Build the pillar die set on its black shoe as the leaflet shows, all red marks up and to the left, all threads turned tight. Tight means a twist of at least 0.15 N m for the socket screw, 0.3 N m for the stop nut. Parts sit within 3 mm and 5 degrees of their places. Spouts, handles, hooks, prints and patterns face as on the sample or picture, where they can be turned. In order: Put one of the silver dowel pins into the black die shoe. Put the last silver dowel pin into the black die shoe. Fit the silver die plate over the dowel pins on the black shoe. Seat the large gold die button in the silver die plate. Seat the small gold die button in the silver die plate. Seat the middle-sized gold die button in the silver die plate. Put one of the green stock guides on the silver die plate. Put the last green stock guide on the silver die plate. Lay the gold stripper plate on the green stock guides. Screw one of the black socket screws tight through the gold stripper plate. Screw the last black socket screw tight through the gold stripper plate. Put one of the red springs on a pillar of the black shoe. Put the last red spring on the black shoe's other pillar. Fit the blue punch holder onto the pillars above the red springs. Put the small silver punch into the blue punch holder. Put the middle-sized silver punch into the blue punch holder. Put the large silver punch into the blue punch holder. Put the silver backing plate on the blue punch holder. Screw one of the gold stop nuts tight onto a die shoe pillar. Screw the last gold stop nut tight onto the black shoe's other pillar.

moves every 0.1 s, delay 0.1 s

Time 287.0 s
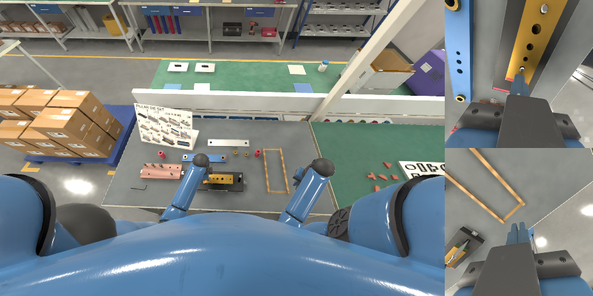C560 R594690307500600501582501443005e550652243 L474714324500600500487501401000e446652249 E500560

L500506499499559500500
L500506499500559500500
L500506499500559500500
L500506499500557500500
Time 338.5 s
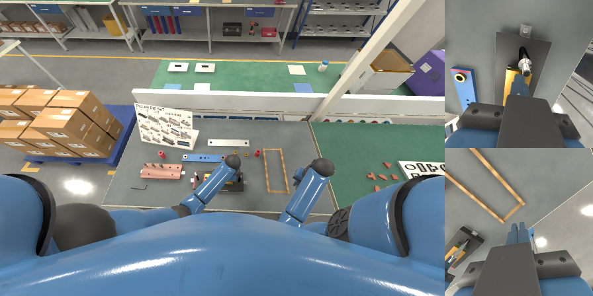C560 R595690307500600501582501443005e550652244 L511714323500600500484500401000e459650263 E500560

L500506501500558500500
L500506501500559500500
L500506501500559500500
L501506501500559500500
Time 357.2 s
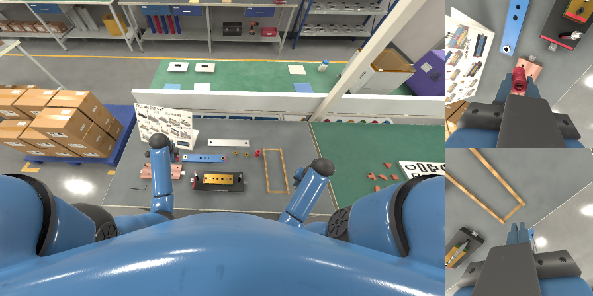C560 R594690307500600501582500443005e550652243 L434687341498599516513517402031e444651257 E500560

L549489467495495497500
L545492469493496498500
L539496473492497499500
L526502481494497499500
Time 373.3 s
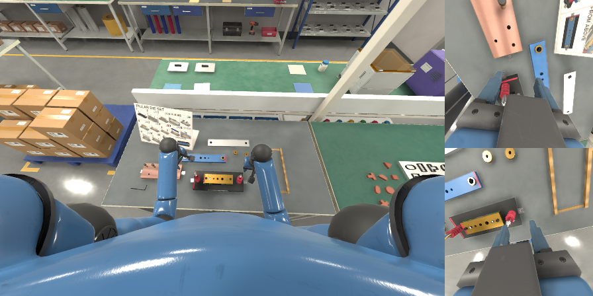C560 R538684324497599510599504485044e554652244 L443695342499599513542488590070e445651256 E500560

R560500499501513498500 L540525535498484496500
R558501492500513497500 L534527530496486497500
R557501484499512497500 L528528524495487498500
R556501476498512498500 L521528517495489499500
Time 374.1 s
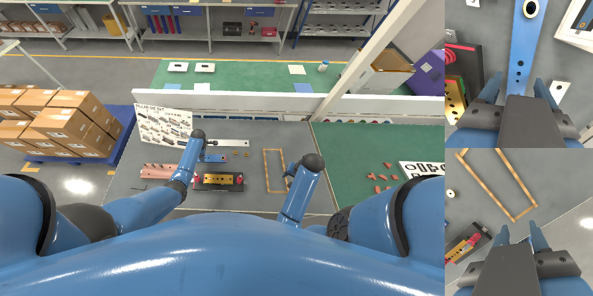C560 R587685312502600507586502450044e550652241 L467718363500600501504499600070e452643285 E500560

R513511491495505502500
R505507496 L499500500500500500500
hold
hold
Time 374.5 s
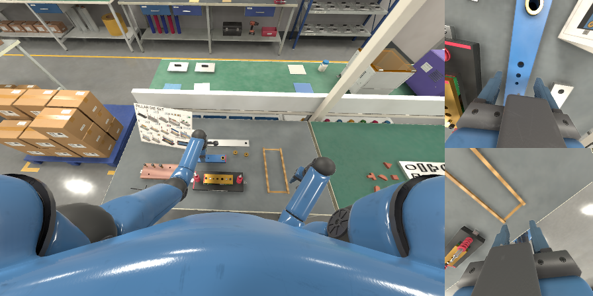C560 R594689307499600500582501443044e550652243 L468721363500600500502500600070e453642287 E500560

hold
hold
hold
hold
L500505500
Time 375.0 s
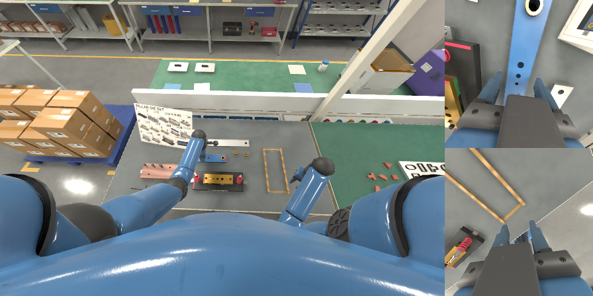C560 R594690307500600500582500443044e550652243 L467721363500600500502500600070e453642287 E500560

L500511500
L500515500
R500500500 L500518500
L500517499
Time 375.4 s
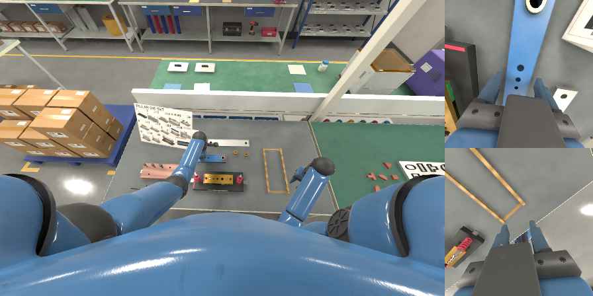C560 R594690307500600500582500443044e551652244 L468727363500600500502500600070e453641289 E500560

L500512500
L500506500
hold
hold
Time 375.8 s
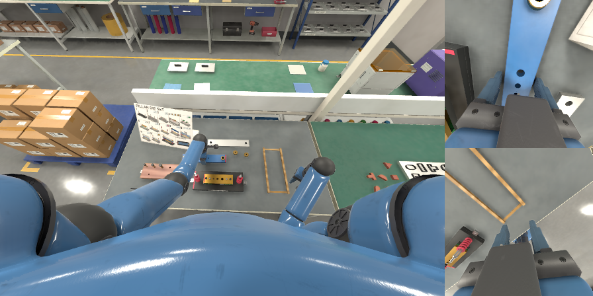C560 R594690307500600500582500443044e551652243 L467731363500600500502500600070e454640291 E500560

L500499500500500500460
L500500500500500500460
L500500500500500500460
hold
L500499499500500500460
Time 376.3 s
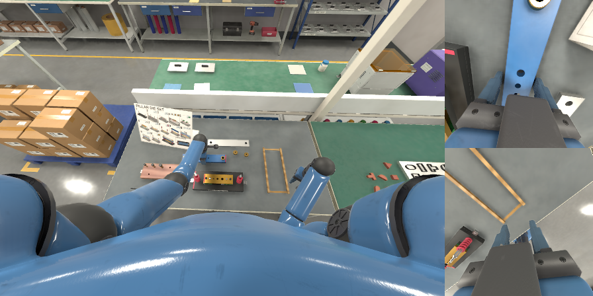C560 R594690307500600500582500443044e551652244 L468731363500600500502500600061e454640291 E500560

L500500499500500500460
L500500500500500500490
L500500500500500500490
L500500500500500500490
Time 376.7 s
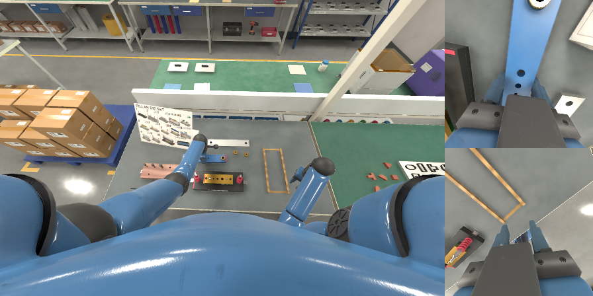C560 R594690307500600500582500443044e551652244 L468731363500600500502500600056e454640291 E500560

hold
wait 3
L500492500
L500483500
L502469499
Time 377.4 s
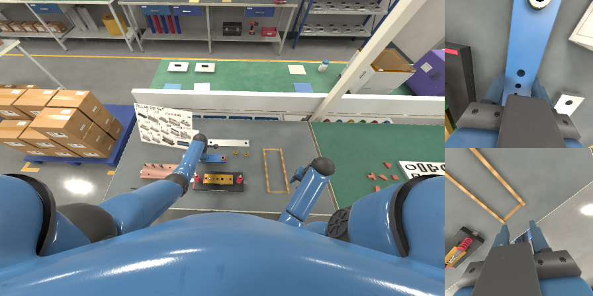C560 R594690307500600500582500443044e551652243 L467729362500600500502500600056e454640290 E500560

L504458494
L507457488
L510463485500501500500
L509473486500509500500
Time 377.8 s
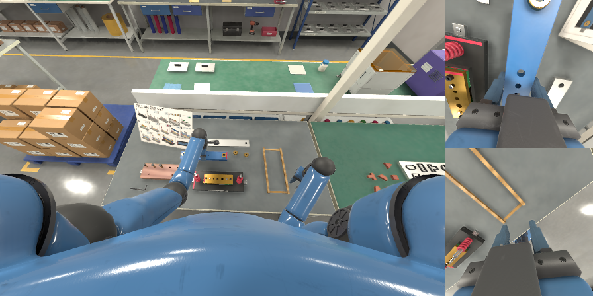C560 R594690307500600500582500443044e551652243 L470713359500600500503500600056e453644282 E500560

L507482489500519500500
L507486489500530500500
L509485487500538500500
L509485485500541500500
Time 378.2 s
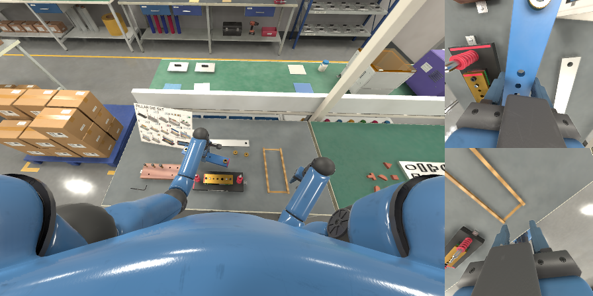C560 R594690307500600500582500443044e551652243 L473705354500600500538500593056e453646276 E500560

L509486485500541500500
L510487484499541500500
L510487484500541500500
L510489483500542500500
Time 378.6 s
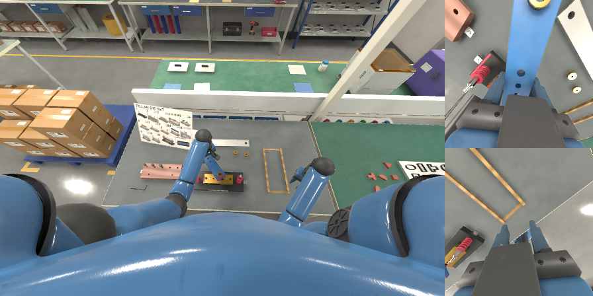C560 R594690307500600500582500443044e551652244 L477700347500600500586500551056e453648272 E500560

L510489483500542500500
L511489483500541500500
L511490483500541500500
L510490483499542500500
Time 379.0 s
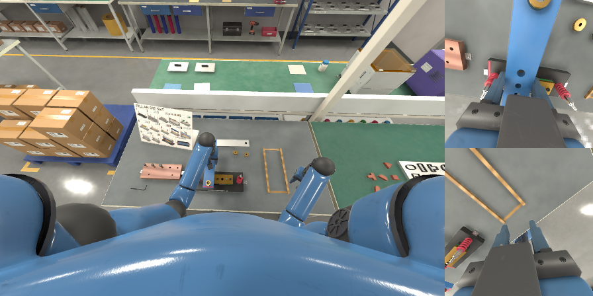C560 R594690307500600500582500443044e551652243 L482696340500600500599500488056e453649266 E500560

L510490482499542500500
L511491482500541500500
L511492483500541500500
L510492482500542500500
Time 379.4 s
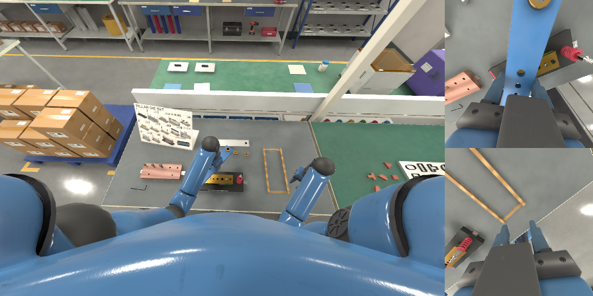C560 R594690307500600500582500443044e551652243 L487692331500600500566500425056e453650261 E500560

L511493482500541500500
L510496483500538500500
L509499485500535500500
L506501490500526500500
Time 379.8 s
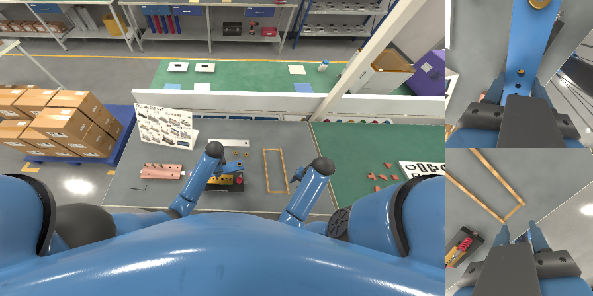C560 R594690307500600500582500443044e551652243 L491691324500600500518500402056e452651258 E500560

L503502495500515500500
L501501499500506499500
hold
L499498500500500500500
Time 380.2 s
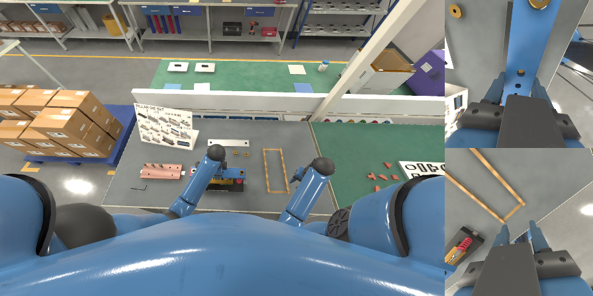C560 R594690307500600500582500443044e551652243 L493692323500600500497500400056e451651256 E500560

hold
hold
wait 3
L501503500
L501509499
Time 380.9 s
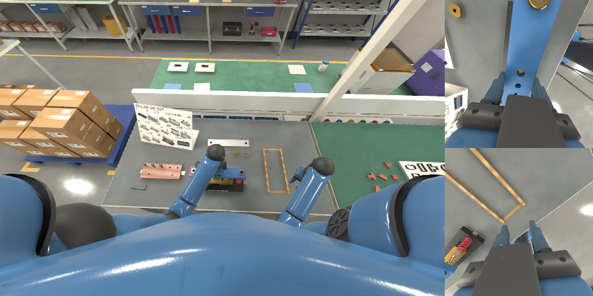C560 R594690307500600500582500443044e551652243 L493692323500600500497500400056e451651256 E500560

L500511499500500501500
L500510500
L500506500
L500503500
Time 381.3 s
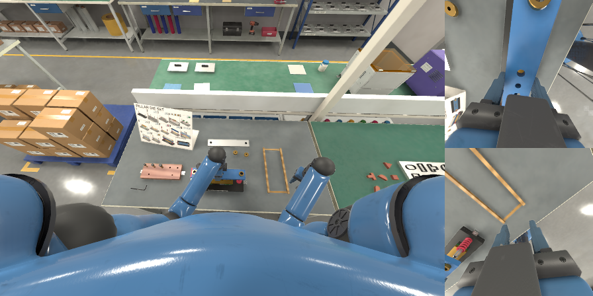C560 R594690307500600500582500443044e551652243 L493697323499600500497500400056e451651256 E500560

L500502500
L500503499
L500502499
L500501500
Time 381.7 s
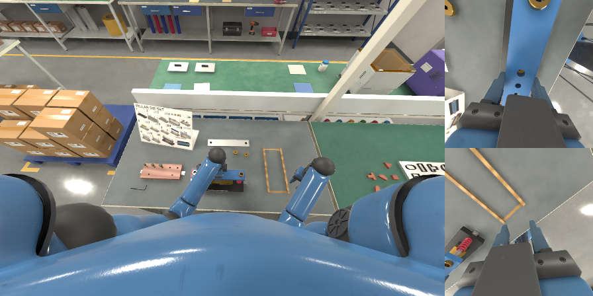C560 R594690307500600500582500443044e551652243 L493700323499600500497500400056e451651255 E500560

L500500500
hold
hold
L500505499
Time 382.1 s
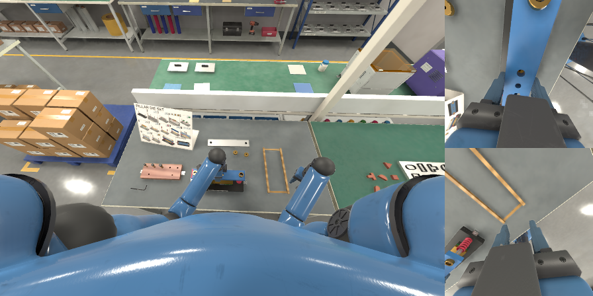C560 R594690307500600500582500443044e551652243 L493701323499600500497500400056e451651255 E500560

L500513499
L500518500
L500515500
L500509500
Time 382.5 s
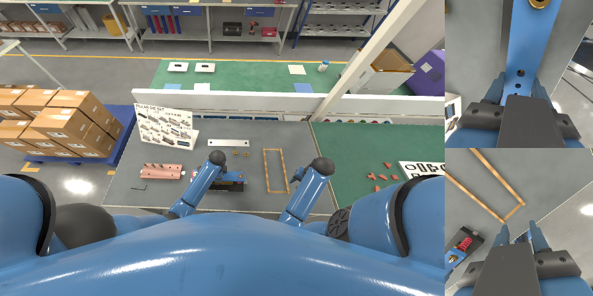C560 R594690307500600500582500443044e551652244 L493707323499600500497500400056e451651255 E500560

L500504499
L500500499
hold
hold
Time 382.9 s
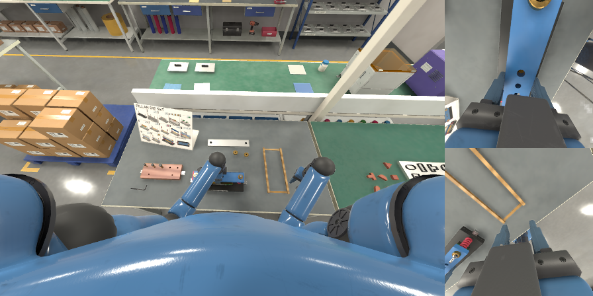C560 R594690307500600500582500443044e551652244 L493709323499600500497500400056e450651255 E500560

hold
L500501500500500500513
hold
L500500500
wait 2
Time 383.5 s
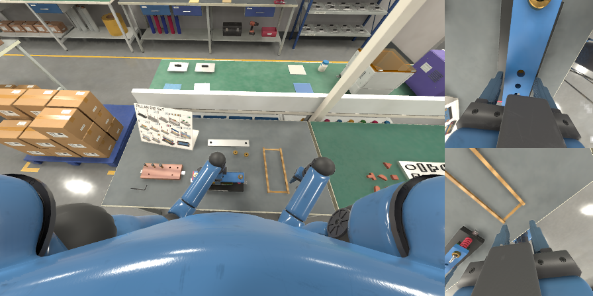C560 R594690307500600500582500443044e551652244 L493709323499600500497500400069e450651255 E500560

L500500500
hold
hold
L500492500
L500484500500500500465
